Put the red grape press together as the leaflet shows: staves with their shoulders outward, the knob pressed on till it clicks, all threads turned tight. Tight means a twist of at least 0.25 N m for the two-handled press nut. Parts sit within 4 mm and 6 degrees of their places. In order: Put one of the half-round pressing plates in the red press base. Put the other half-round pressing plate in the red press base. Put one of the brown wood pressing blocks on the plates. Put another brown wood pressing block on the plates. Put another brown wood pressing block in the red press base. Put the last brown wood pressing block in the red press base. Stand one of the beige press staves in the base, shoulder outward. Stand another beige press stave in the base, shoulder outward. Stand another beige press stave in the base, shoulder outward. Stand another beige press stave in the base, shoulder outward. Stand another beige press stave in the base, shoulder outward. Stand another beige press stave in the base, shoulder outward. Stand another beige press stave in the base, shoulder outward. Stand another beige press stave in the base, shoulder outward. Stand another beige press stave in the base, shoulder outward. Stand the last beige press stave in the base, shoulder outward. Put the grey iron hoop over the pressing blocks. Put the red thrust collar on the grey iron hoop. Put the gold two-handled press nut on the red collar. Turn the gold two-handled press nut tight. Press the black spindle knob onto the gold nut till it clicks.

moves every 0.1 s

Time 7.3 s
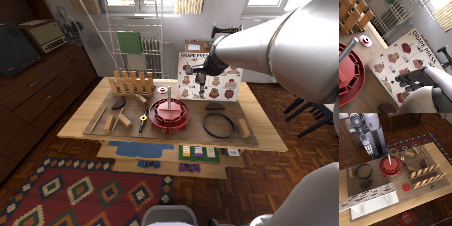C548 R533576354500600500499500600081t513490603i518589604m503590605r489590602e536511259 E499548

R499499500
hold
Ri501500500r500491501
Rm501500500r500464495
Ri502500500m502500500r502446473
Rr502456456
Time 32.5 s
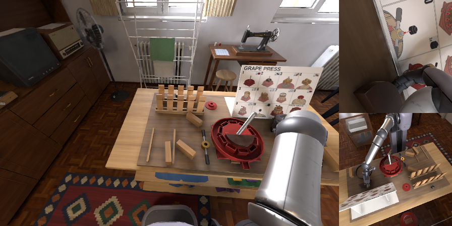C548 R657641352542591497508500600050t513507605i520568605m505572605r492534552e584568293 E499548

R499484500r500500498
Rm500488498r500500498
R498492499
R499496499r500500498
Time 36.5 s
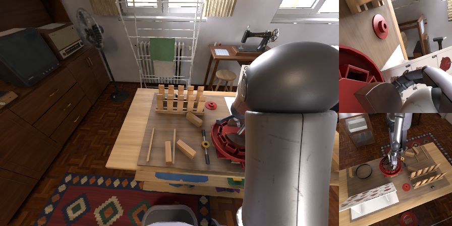C548 R586619344542590491519501598050t512507605i520568606m505571605r492536546e539523282 E499548

Re519494492
hold
hold
hold
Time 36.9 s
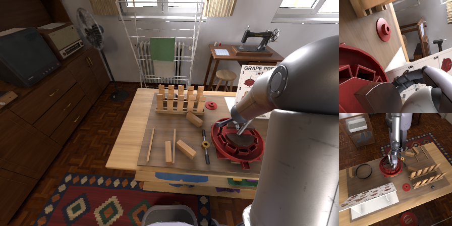C548 R584620342542591492518500598050t512507605i520568606m505572605r492536546e544521280 E499548

R497505496501500500500
R495511493501499499500t502522497
R494515493
R496514495
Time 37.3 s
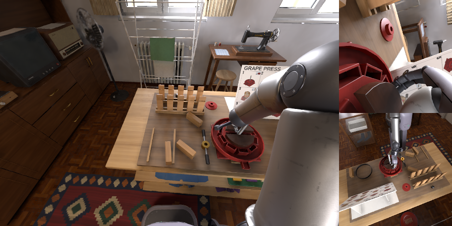C548 R583623341542590493517499599050t512507605i520568606m505571605r492536546e548522280 E499548

hold
R498504499
hold
hold
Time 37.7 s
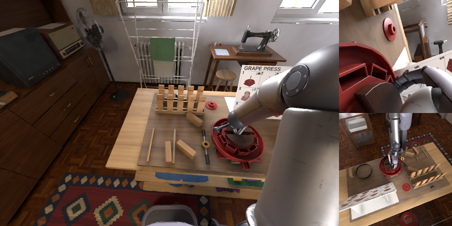C548 R583625340542590493517499599050t512507605i520568606m505571605r492536546e550522281 E499548

hold
R499499499t502517499i500492499m500491499
Rt501506500i500497500m500497500
R499498499t500499500i500501500m500501500
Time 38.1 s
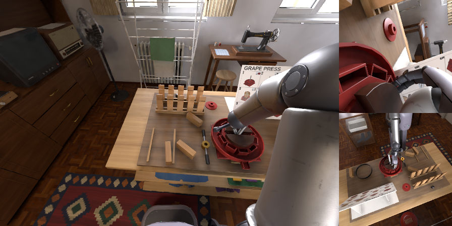C548 R583625340542590493517500599051t512506605i520569606m505572606r492536546e550522281 E499548

Rt500498500i500502500m500502500
R499497500t500497500i500503500m500503500
R499495500t500496500i500504500m500504500
R499490500i500507500r500499504
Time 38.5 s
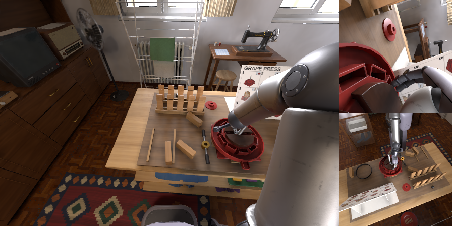C548 R583624340542590493517499599059t512502605i520572606m505576606r492536546e549522281 E499548

R500485501t501498500r500498506
R501479507499501501500r500498507
R506474516498503503500
R520469523497506507500r500500503
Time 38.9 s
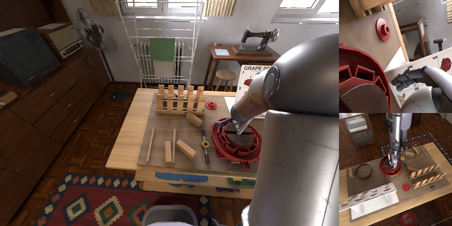C548 R585618343540591491519501598063t512501605i520577606m505577606r492533554e542521280 E499548

R535464525496509511500
R551465513497510514500
R562471496499511515500r500500501
R570481479501513514500
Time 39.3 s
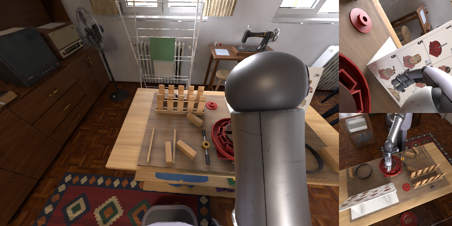C548 R600608346525596485529508595063t512501605i520577606m505577606r492534555e534528287 E499548

R574490468503515513500
R573499463504517511500
R571505462505519510500e556504495
R570510461506521508500e552510496
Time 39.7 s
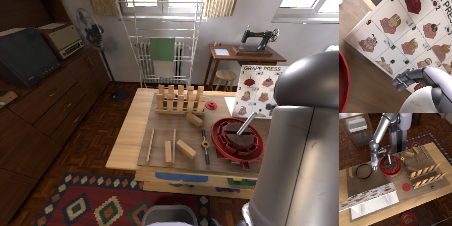C548 R623608336509599486546508589063t512501605i520577606m505577606r492534555e552527286 E499548

R569513460506524507500e549514497
R569515460507527505500e547518497
R569516460507529505500
R569517460508532504500
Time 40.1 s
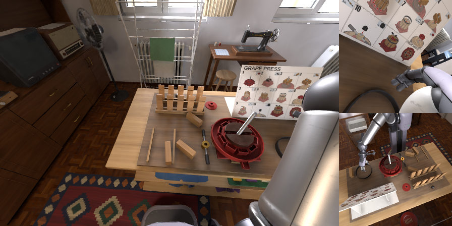C548 R645613323499600492569506572063t512501605i520577606m505577606r492534555e568532285 E499548

R568517460508534503500
R567518460509537502500
R567518460509539501500
R565520460509540500500
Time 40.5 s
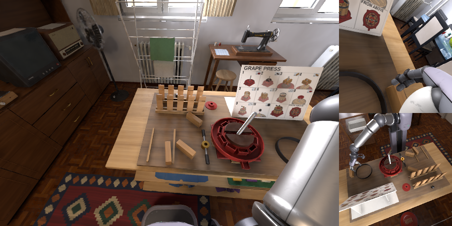C548 R667619311494600503592504539063t512501605i520577606m505577606r492534555e580543285 E499548

R562521462508540499500
R553523467507535498500
R543523474506530497500
R530519481504521497500
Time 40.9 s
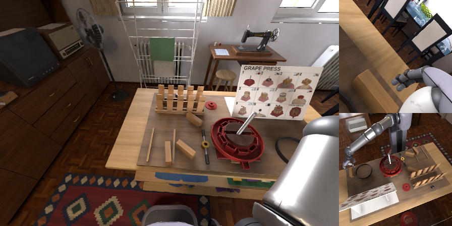C548 R684626301498599512600501502063t512501605i520577606m505577606r492534555e590558285 E499548

R520514488503514498500
R510508493
R504504497501504499500
hold
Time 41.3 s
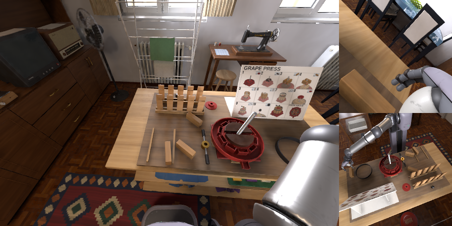C548 R688630299501599514600500493063t512501605i520577606m505577606r492534555e593565284 E499548

hold
hold
hold
R498508500t500507500i500493500m500492500
R498516501t500511500i500490500m500488500e503515502
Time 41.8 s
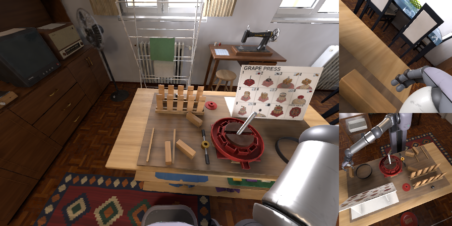C548 R688631299501599514600500493056t513504605i520574606m505573606r492534555e593565285 E499548

R498520501t500511500i500490500e502517502
R499518500t500503500i500496500e504515500
R499512500500501500500t500503500i500496500
Rt500501500i500498500m500498500
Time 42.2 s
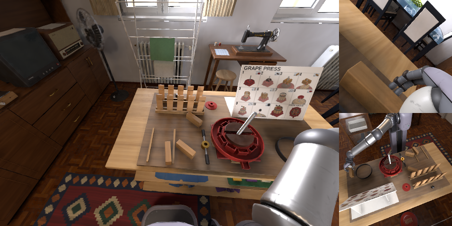C548 R688637299501599514600500492041t513512605i520566606m505565606r492534555e593570285 E499548

Rt500507499i500495499m500495499r500500499
Rt500501500i500498500m500499500r499500500
Rt500501500i500500499m500501500r499500500
Ri500502500r500500501
Rt500505500i500495500m500495500
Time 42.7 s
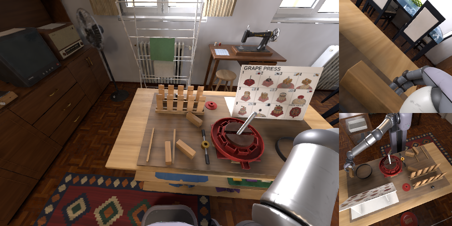C548 R688637299501599514600500492037t513514605i520564605m505564605r491534556e593570285 E499548

Ri500496500m500495500
Rt500505500i500495500m500495500
Rt500505500i500495500m500495500
Rt500504500m500495500
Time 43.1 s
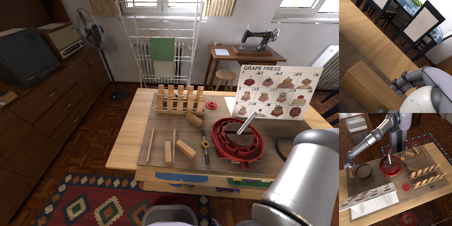C548 R688637299501599514600500492026t513520605i520558605m505558606r492534556e593570285 E499548

Rt500500499i500495500m500499500
Rt500507498i499498499m500497498r500500499
Rt501514496i499495498m500494497r500500497
Rt502521495i499493498m500492497
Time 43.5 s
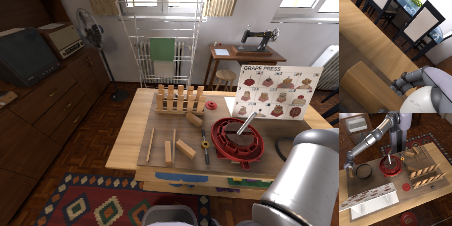C548 R688637299501599514600500492024t512521604i520557605m506557605r492534554e593570285 E499548

Rt502519495
R499495500i499492498m499491497r500500498
R499487500r500500498
R496478502500495500500r500500498
R489471504501487500500
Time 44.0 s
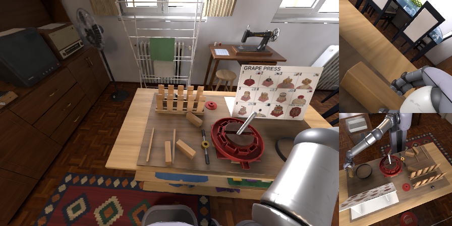C548 R688635300501599514600500492023t513522604i520557605m505557605r492534552e593569285 E499548

R479467508501477500500r500500498
R469468512501467500500
R461472516501460500500
R457478518501456500500r500501498e500451468
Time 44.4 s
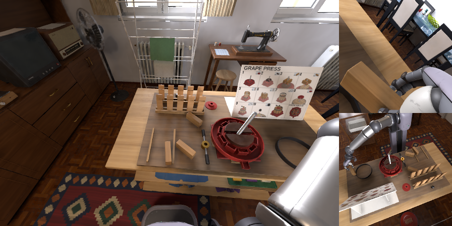C548 R680625303497599514597500523023t513522604i520557605m505557605r492534550e591552280 E499548

R455483518500454500500
R454486518500453500500
R453488519500453500500
R452489519500453500500r500501499
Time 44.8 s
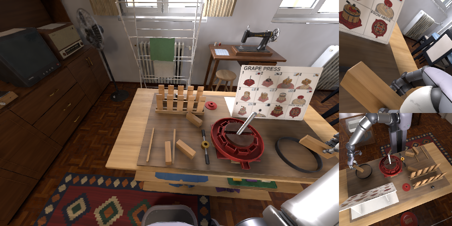C548 R665620309490599511574500567023t513522604i520557605m505557605r492535548e591541271 E499548

R452490519500454500500
R452490519500454501500
R453490518500453501500e501500497
R453491518500453501500
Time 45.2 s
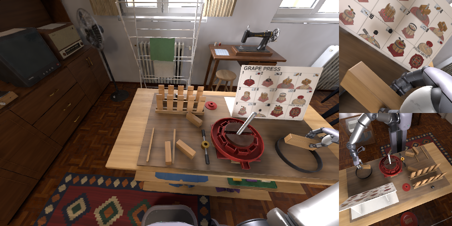C548 R650617315486599505532500595023t513522604i520557605m505557605r492536547e592537266 E499548

R453491518500453500500
R452491518500454500500
R452491518500454500500
R452491518500454501500
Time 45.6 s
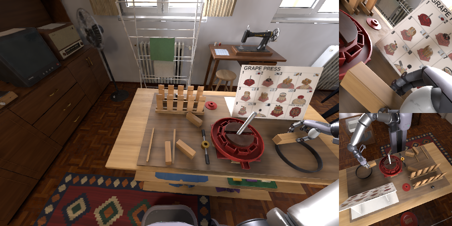C548 R635614321486599498481500598023t513522604i520557605m505557605r492536547e591538268 E499548

R453491518500454501500e495509519
R453492518500454501500
R452492518500454500500
R452492518500454500500
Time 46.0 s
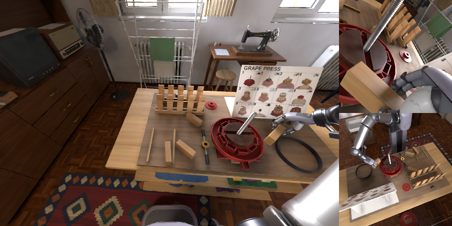C548 R621612327489599491435499576023t513522604i520557605m505557605r492536547e589540274 E499548

R452493517500455500500
R452495517500455500500
R454498516500458500500
R457500514500463500500
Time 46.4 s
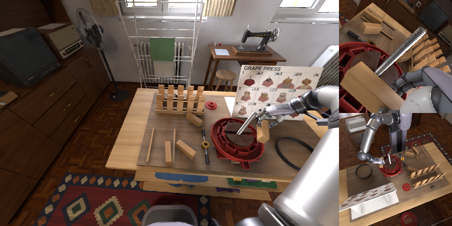C548 R606611332495599487407500536023t513522604i520557605m505557605r492536547e584543281 E499548

R463502511500471500500
R471503507500479501500t501517495r500501500
R481502504500487501500
R489501502
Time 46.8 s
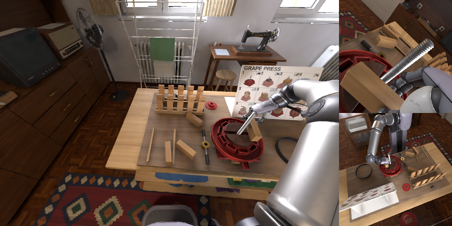C548 R596612335498599486400500509023t513522604i520557605m505557605r492536547e580544286 E499548

R495500500e495501504
hold
hold
hold
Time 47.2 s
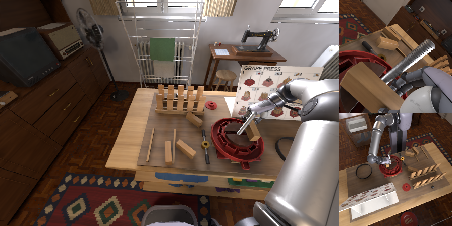C548 R595612336498599486400499507023t513522604i520557605m505557605r492537547e579544287 E499548

hold
Rr500498500
hold
hold
Rr500498501
hold
Rr500498501
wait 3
R495504500498500499500
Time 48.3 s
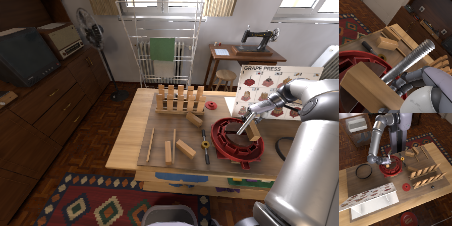C548 R595612336498599486400499507023t513522604i520557605m505557605r492532548e579544287 E499548

R491509501497500498500
R490513501497500498500
R493513501
R496509500
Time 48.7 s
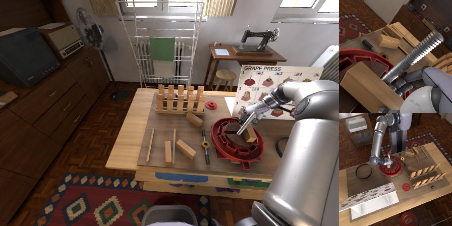C548 R593615336500599483400501507023t513522604i520557605m505557605r492532548e577545289 E499548

hold
hold
hold
R499499499t500509498i500496499m500495499
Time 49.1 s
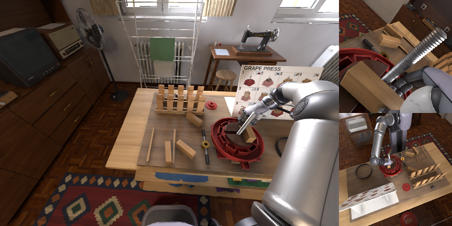C548 R593616336500599483400501507023t513522604i520557605m505557605r492532548e577546289 E499548

R499498499t500501500i500500501m500499500
Rt500499500i500502500m500502500
R499498499t500498500i500503500m500503500
R499497499t500498500
R499495499
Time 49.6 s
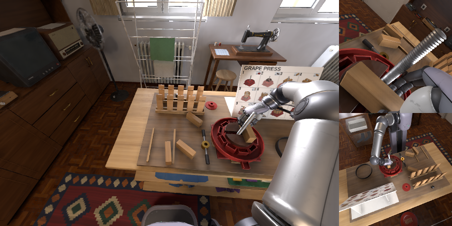C548 R593616336500599483400501507028t512519604i520560605m505560605r492532548e577545289 E499548

R499491499m500501500r500500501
R498486500r500500504
R489483506499499500500
R475483511498498500500r500501504
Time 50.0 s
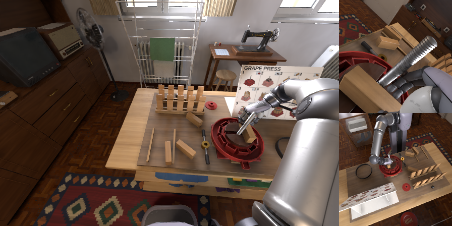C548 R593613336500599483400501507030t512518605i520561605m505561605r492532551e577544289 E499548

R454488511498497500500r500501503
R436495505499496500500r500501503e468476502
R423502495e462468496
R419507486501497500500e461466492
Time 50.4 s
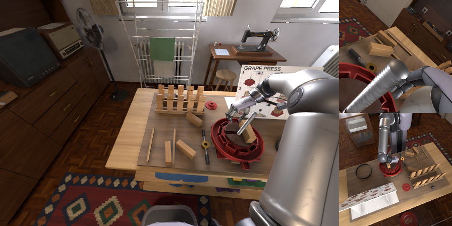C548 R575611339501598481400501503030t512518605i520561605m505561605r492533555e568538289 E499548

R418511479501497500500e463469489
R419514477502497501500e464473489
R419515475502497501500
R419516475501497501500
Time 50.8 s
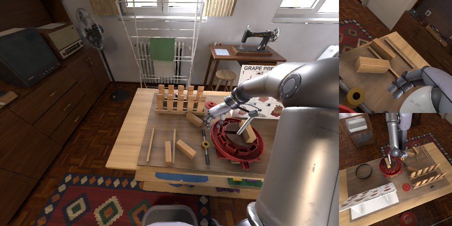C548 R549615333501599483400501500030t512518605i520561605m505561605r492534555e556529286 E499548

R419516475501497500500
R419517475501497500500e467491495
R420517475502497501500e466494497
R422519476e467498500
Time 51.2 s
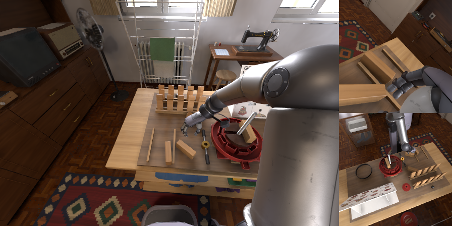C548 R524620325502599484400501496030t512518605i520561605m505561605r492534555e545525284 E499548

R431520478501498501500e472502503
R442520482e477506505
R458518487
R472515491501499501500
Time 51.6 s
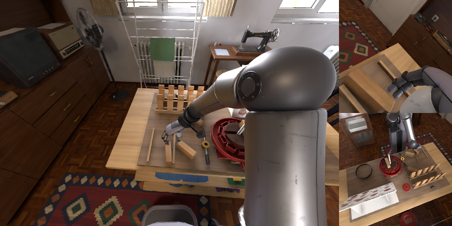C548 R504627319502599485400501495030t512518605i520561605m505561605r492534555e537526286 E499548

R485509495
hold
hold
R499500499500500500500
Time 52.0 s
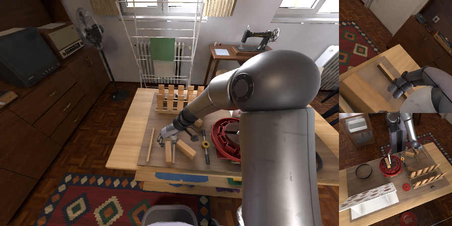C548 R500629318501599486400500494030t512518605i520561605m505561605r492534555e536527287 E499548

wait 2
R500509501t500496500i500504500m500504500
R501517502500499500500
R501522502
R500520501
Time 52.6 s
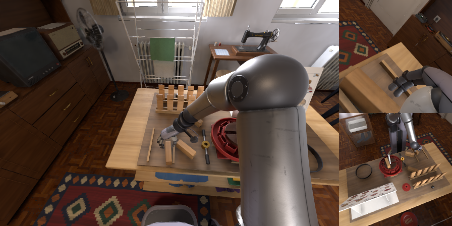C548 R501633318501599486400500493037t512515605i520564605m505564605r492534555e537530289 E499548

R500514500
hold
hold
R499500499
